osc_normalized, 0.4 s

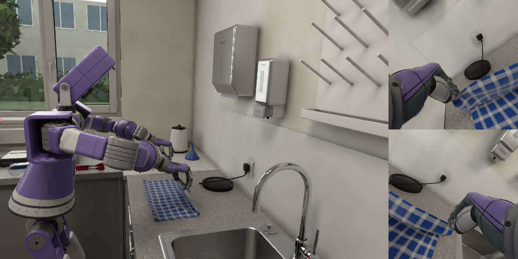R 512 -153 1057, 36 0 -93, 93 0 36, 0, tips 17 43 122, 21 52 125, 3 47 126, -12 47 122. L 517 254 1059, 36 0 -93, -93 0 -36, 0, tips 14 -39 125, 22 -49 125, 4 -50 125, -13 -47 122. Camera 220 -1231 1524, 28 94 -19, 96 -28 4

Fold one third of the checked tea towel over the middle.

[0.364, 0.001, 0.075, 0.001, -0.086, -0.001, 1.00, 0.000, 0.000, 0.000, 0.000, 0.000, 0.000, 0.000, 0.000, 0.000, 0.000, 0.000, 0.000, 0.366, -0.005, 0.072, -0.011, -0.076, -0.002, 1.00, 0.000, 0.000, 0.000, 0.000, 0.000, 0.000, 0.000, 0.000, 0.000, 0.000, 0.000, 0.000]
